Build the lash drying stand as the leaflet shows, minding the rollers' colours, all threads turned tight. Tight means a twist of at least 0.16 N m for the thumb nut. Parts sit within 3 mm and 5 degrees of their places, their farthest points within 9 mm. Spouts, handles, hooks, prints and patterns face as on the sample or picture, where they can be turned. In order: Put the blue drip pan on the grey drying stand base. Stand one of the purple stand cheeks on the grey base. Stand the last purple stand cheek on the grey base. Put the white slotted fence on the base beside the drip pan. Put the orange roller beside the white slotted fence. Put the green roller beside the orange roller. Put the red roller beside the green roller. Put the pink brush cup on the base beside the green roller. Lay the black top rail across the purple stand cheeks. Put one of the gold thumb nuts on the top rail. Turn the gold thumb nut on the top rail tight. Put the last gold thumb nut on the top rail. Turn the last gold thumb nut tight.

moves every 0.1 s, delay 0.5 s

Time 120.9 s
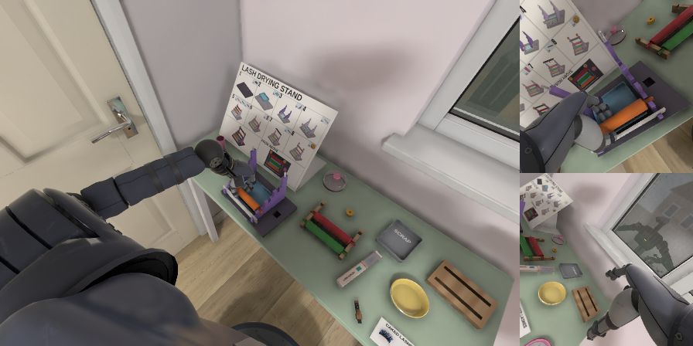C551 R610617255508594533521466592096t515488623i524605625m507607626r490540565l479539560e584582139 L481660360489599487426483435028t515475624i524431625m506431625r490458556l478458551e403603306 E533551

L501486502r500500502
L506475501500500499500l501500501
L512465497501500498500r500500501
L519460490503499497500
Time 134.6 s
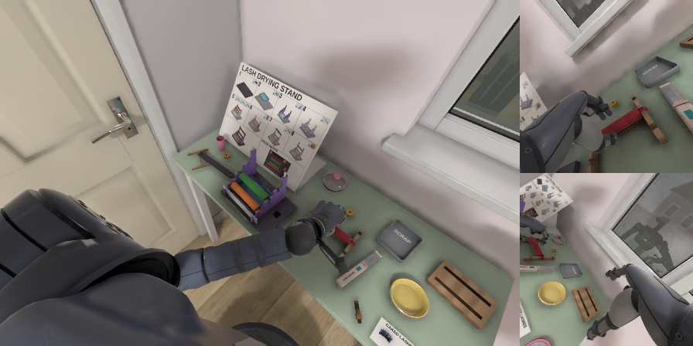C551 R610617255508594533521466592096t515488623i524605625m507607626r490540565l479539560e584582139 L550663331524594524433534434031t515476624i524430626m506430625r490460566l479461560e443629285 E533551

hold
Lt501501500
hold
Lt500496500i500505500m500504500
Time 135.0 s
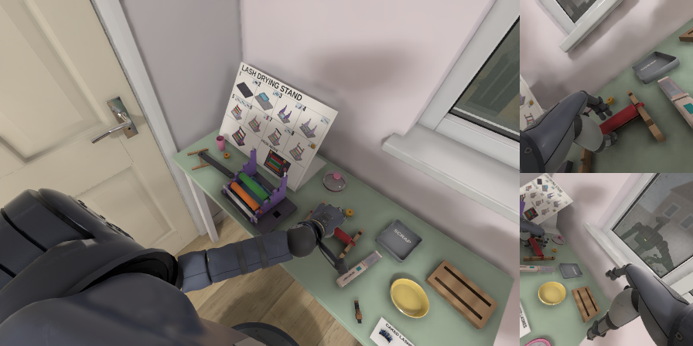C551 R610617255508594533521466592096t515488623i524605625m507607626r490540565l479539560e584582139 L551668332524594524433534434031t515476624i524430626m506430625r490460566l479461560e445630284 E533551

Li500506500m500505500
Lt500496500i500506500m500505500
Lt500496500i500506500m500505500
Lt500496500m500505500
Lt500497499i499503499m500501499
Lt501492497i499504498m500502498r500500498l500500498
L500501500t501486495i498507497m500505497r500500497
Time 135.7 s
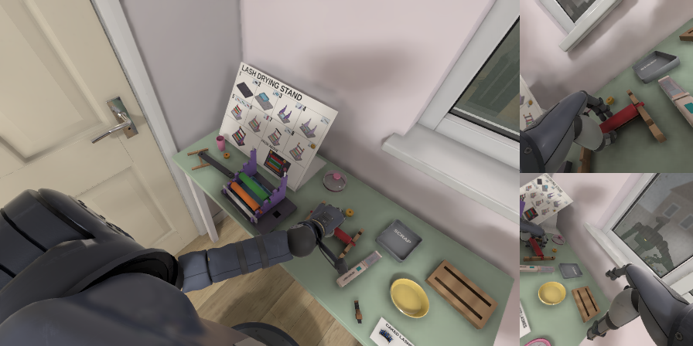C551 R610617255508594533521466592096t515488623i524605625m507607626r490540565l479539560e584582139 L551668332524594524433534434024t515473624i524434626m506434625r490460566l479461560e445630284 E533551

Lt501486496l501500497
Lr500500497
Lm500506498r500500497l501499497
hold
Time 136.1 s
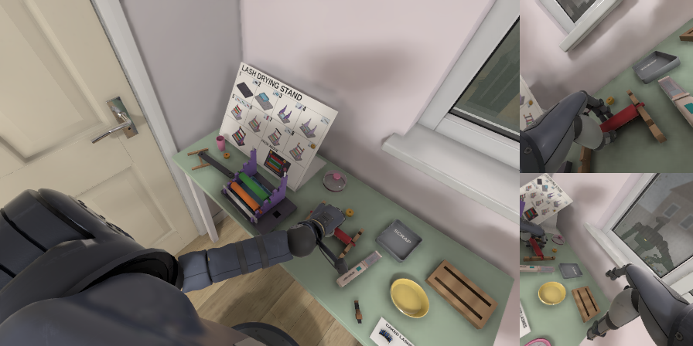C551 R610617255508594533521466592096t515488623i524605625m507607626r490540565l479539560e584582139 L551668332524594524434534434021t515472625i524437626m506436625r490460566l479461560e445630284 E533551

Lr500500497l500500498
L500499500l500500498
L500494500r500499497l500500498
L499487500
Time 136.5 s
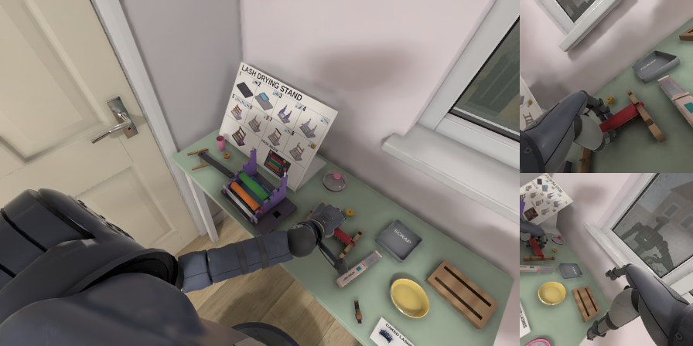C551 R610617255508594533521466592096t515488623i524605625m507607626r490540566l479539560e584582139 L551669332524594524433534434019t515471624i523437625m506436625r490460562l479461556e445630284 E533551

L493478500r500499498l500499498
L485472501499500501500
L473471503498500502500e475492514
L462472504498501502500r500499499l500499499e465489516
L458473504498501502500e461486515
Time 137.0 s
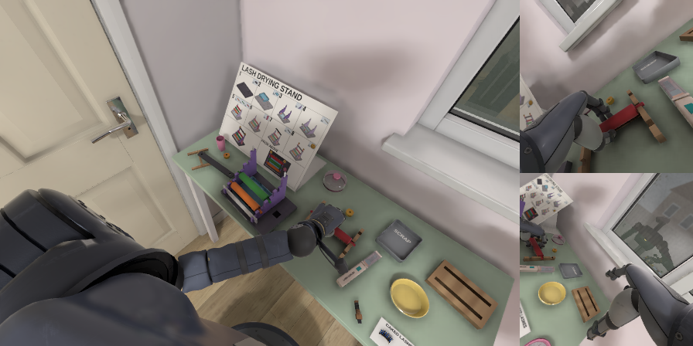C551 R610617255508594533521466592096t515488623i524605625m507607626r490540566l479539560e584582139 L551668332524594524434534434019t515471624i523437625m506437625r490460559l479460553e445630284 E533551

L458472503498501502500
L458472503498501503500r499498499
L458472504498501503500
L458472505498501502500
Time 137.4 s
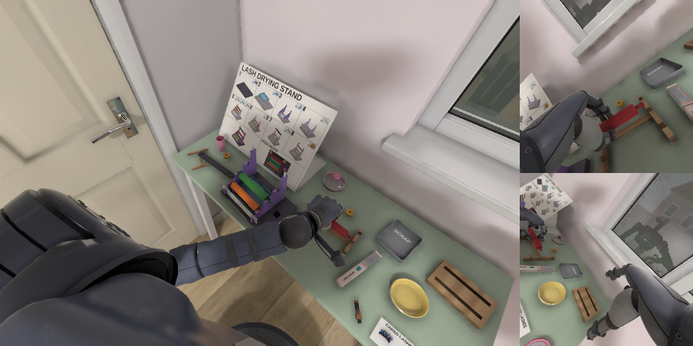C551 R610617255508594533521466592096t515488623i524605625m507607626r490540565l479539560e584582139 L545657333523594523433533433019t515471624i523437625m506437625r490459557l478459551e438628288 E533551

L458474507498501502500
L459478514497501503500
L463483524497501503500
L473493536498501503500
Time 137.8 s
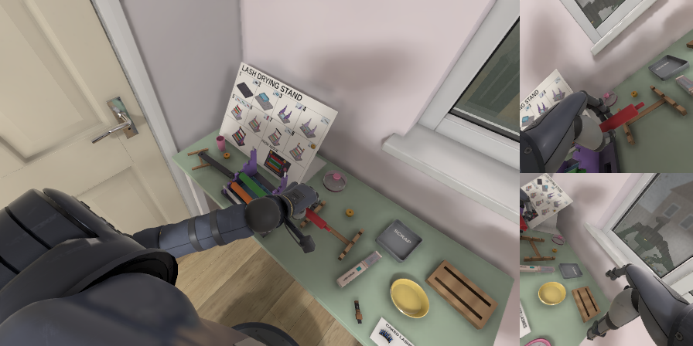C551 R610617255508594533521466592096t515488623i524605625m507607626r490540565l479539560e585582139 L526644334520596520431529434019t515471624i523437625m506437625r490458556l478458551e421621294 E533551

L482503545498501503500
L490509549498501502500
L495514547
L497521537499500501500
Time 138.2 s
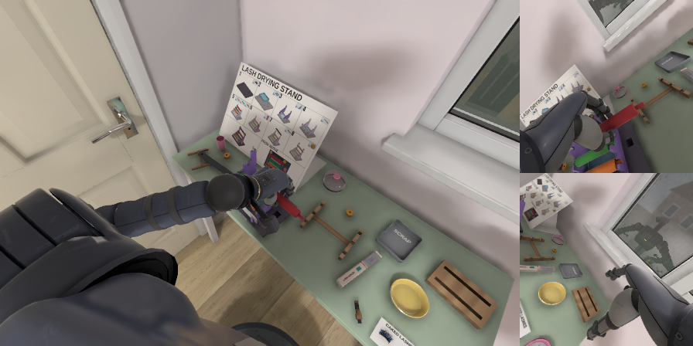C551 R610617255508594533521466592096t515488623i524605625m507607626r490540565l479539560e585582139 L510634337518597517429525434019t515471624i523437625m506437625r490457555l478458551e403607300 E533551

L498524526
L499521513
L499515503500500500500
L500508499
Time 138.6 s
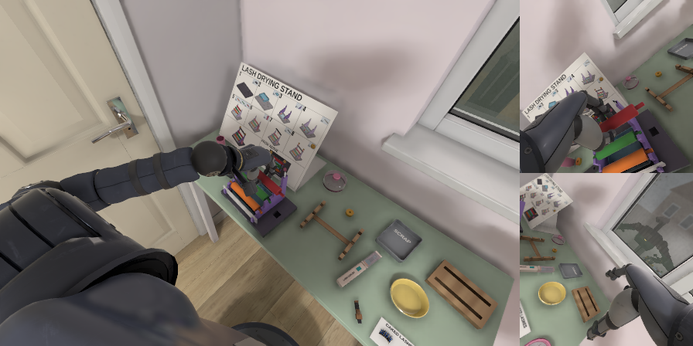C551 R610617255508594533521466592096t515488623i524605625m507607626r490540565l479539560e584582139 L498633356514598513427519434019t515471624i523437625m506437625r490457555l478458551e397594308 E533551

hold
hold
hold
hold
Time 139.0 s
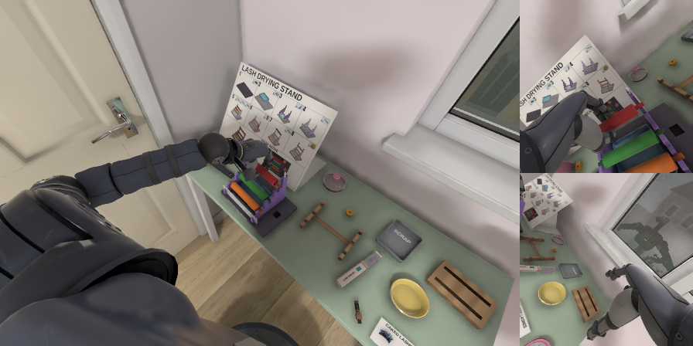C551 R610617255508594533521466592096t515488623i524605625m507607626r490540565l479539560e584582139 L497642368513598512427518434019t515471624i523437625m506437625r490457555l478458551e401596311 E533551

L500502501
L501504501500501500500
L501508501
L500511500
L500510500
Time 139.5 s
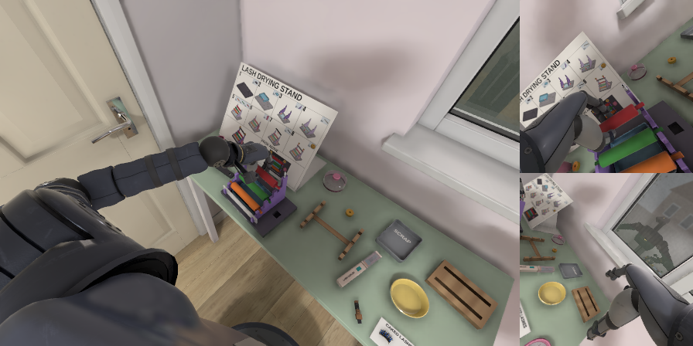C551 R610617255508594533521466592096t515488623i524605625m507607626r490540565l479539560e584582139 L497644368513598512427517434019t515471624i523437625m506437625r490457555l478458551e401597310 E533551

L500507500
hold
L500501500
L500500500
